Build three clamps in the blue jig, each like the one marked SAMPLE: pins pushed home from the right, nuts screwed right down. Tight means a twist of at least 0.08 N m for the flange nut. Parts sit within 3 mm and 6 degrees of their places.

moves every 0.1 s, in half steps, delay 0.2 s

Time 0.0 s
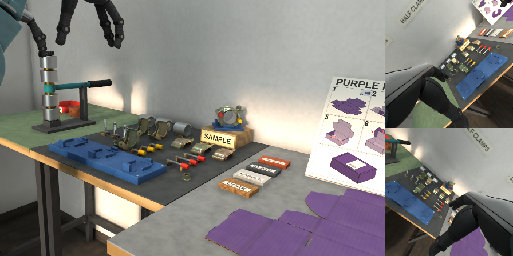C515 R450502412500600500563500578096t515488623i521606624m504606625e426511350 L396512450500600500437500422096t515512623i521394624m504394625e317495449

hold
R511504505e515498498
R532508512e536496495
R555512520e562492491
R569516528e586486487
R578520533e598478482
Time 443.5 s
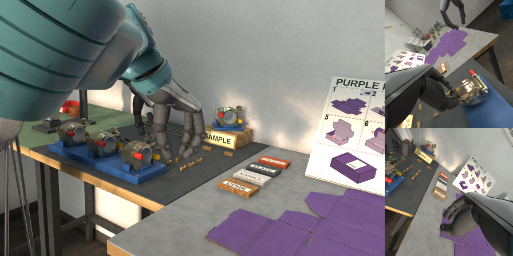C515 R496548386500600501582499557016t515531624i521562625m504563625e475499298 L475559452499600500410499544013t515474624i516433626m506457574e401490508

L502500501501386498500
L501500498502390499500e540558426
L501504498502402501500e549538430
L501506498502420501500
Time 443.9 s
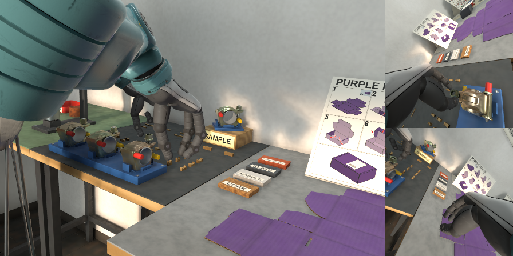C515 R496548386500600500582499557016t515531624i521562625m504563625e475499298 L476559452499600500402499480013t515474624i516433626m506457574e401505498

L500506500502442501500
L499504498502460501500
L499502498502480501500
hold
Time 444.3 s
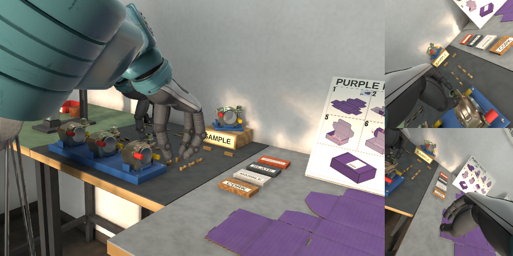C515 R496548386500600500582499557016t515531624i521562625m504563625e475499298 L476559452500600500435500424013t515474624i516433626m506457574e409512486

L500500500
L500500500500500500500
Lt500499500i499501500e505494505
L502500501500496500500t500495500i499505500
L501500502500490500500i500505500
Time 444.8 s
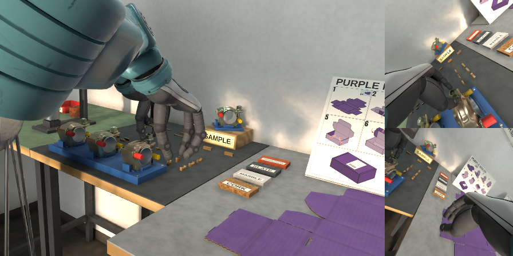C515 R496548386500600501582499557016t515531624i521562625m504563625e475499298 L475559452500600500445500416013t515474624i516433626m506457574e410513483

L501500502500500500500t500496500i500506500
L500500500500520500500t500496500i501506500
L499500502500544500500t500496500i501506500
L499500502500560500500t500499500i500503499
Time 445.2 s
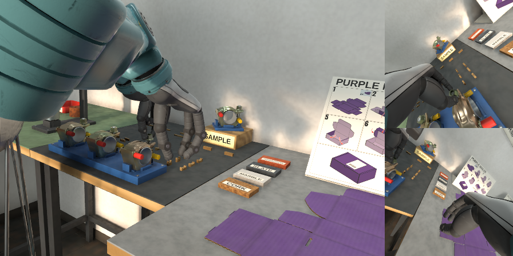C515 R496548386500600501582499557016t515531624i521562625m504563625e475499298 L476560452500600500447500415007t515469624i515438626m506457574e411513483

L500500500500578500500t500493498i501508497m500500499e465464565
L500502500498596499500t501487496i502513495m501500497
L500502500498604499500t501484494i503515494
L498500501500606500500t501484494i503516494m500500497e471436563
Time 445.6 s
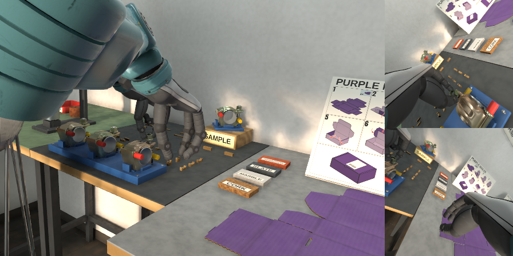C515 R496548386500600501582499557016t515531624i521562625m504563625e475499298 L476559452500600501417500444005t516469625i516440626m506457574e406508493

L498500499499604502500t501485495m500500497
L498500499498602501500m500500497
L500500500498590501500m500500497e527424524
L501500502498576499500
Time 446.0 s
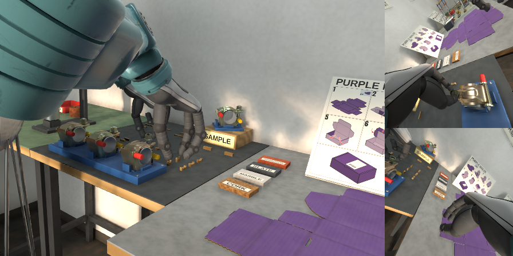C515 R496548386500600501582499557016t515531624i521562625m504563625e475499298 L476560452500600501401500516003t516467624i516441625m506456570e400495506

L501500504500566500500m500500497
L501500502500562500500
L501500502500564500500
L502500501500568500500m500500497e518532480
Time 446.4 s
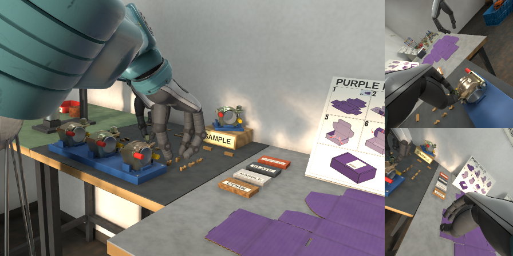C515 R496548386500600501582499557016t515531624i521562625m504563625e475499298 L475560452500600500423500564003t516467624i516441625m506456568e406482508

L501500498500572500500
L499500498499586502500
L500500500500600500500m500499499
L500500500500606500500
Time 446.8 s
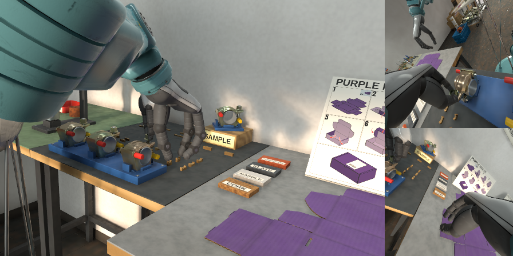C515 R496548386500600500582499557016t515531624i521562625m504563625e475499298 L476560453500600500461500592004t516467624i516441625m507456565e411486505

L500500500502606501500
L500500500502606501500
L500500500502608499500e569486408
L500500500502608499500
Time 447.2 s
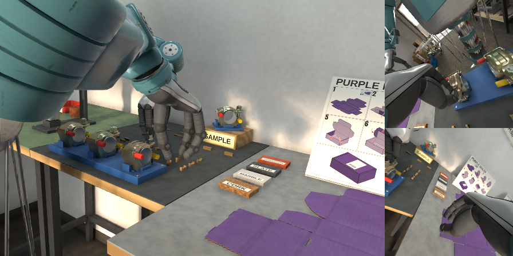C515 R496548386500600500582499557016t515531624i521562625m504563625e475499298 L476560452500600499530501595004t516467624i516441625m507455563e425488491

L501500502502604499500e548482419
L501500502502592501500
L501500502502578499500
L501500502502560499500
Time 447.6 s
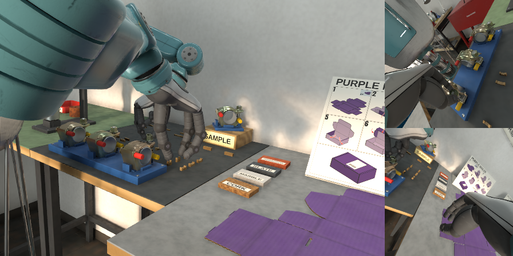C515 R496548386500600500582499557016t515531624i521562625m504563625e475499298 L476560452500600499588501547004t516467624i516441625m507455563e437486473

L499500502502542499500
L500500500502522501500
hold
hold
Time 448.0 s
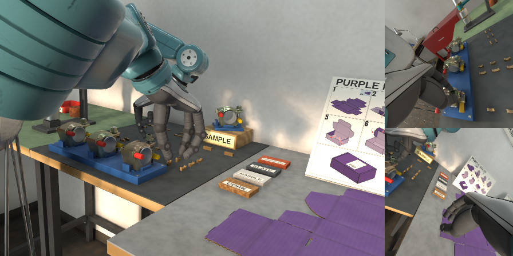C515 R496548386500600501582499557016t515531624i521562625m504563625e475499298 L476560452500600500600500494004t516467624i516441625m507455563e440484467

hold
L500498500500494500500t500492498i501508498
L502498501500486500500t501500500i500501500
L502496501500476500500t500501500i500499500
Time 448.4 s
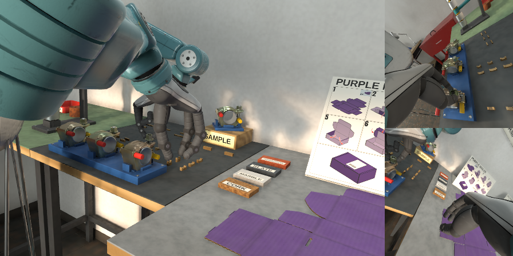C515 R496548386500600501582499557016t515531624i521562625m504563625e475499298 L476560452500600500600500491004t516467624i516441625m507455563e440484466

L500494500501464498500t500502500i500499500
L499496502501446498500t500502500i500498500e491498529
L499498502500430500500t500502500i500497500
L501500502498410499500t500504500i500494500m500500503
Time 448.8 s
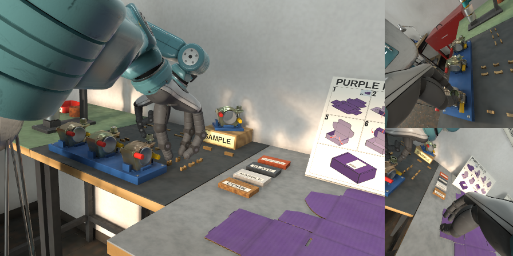C515 R496548386500600501582499557016t515531624i521562625m504563625e475499298 L476559452500600500600500504007t516469624i516439626m507455563e440485468

L500500500498394499500t500503500i499495499m500500505e456508584
L499500502500386500500m500502508
L498500501498386499500i499499500m500501507
L498500499498386499500m500500505e418502594
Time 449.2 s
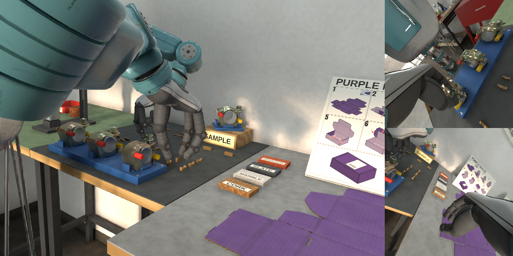C515 R496548386500600501582499557016t515531624i521562625m504563625e475499298 L476559452500600500576499565013t515473624i516434626m507455565e434486480

L500498500498386499500m500500502
L500500500498394499500m500500502
L498500499499402498500e440476555
L498500499501412498500
